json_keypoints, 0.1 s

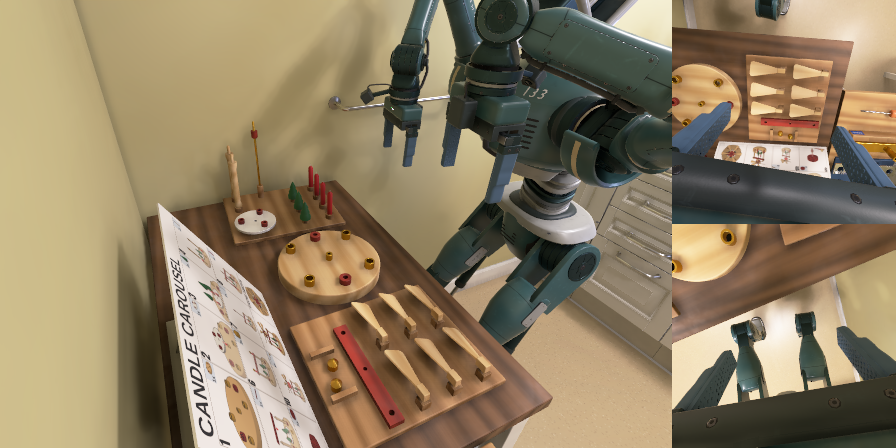R 341 -87 1019, 0 0 -100, 0 -100 0, 110. L 400 280 1139, 0 1 -100, 0 100 1, 110. Base. Camera 735 715 1388, -24 -80 -55, -96 27 2
{"right": {"points": [340.8, -87.7, 1138.5, 341.2, -22.4, 1018.7, 341.2, -152.4, 1018.4]}, "left": {"points": [400.0, 279.3, 1259.2, 399.8, 345.0, 1139.6, 400.0, 215.0, 1138.8]}, "base": [0.0, 0.0, 0.000]}

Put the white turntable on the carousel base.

{"right": {"points": [341.4, -87.4, 1138.3, 341.6, -22.2, 1018.4, 341.6, -152.2, 1018.2]}, "left": {"points": [400.6, 279.5, 1259.0, 400.4, 345.1, 1139.3, 400.6, 215.1, 1138.6]}, "base": [19.1, 32.6, -0.031]}
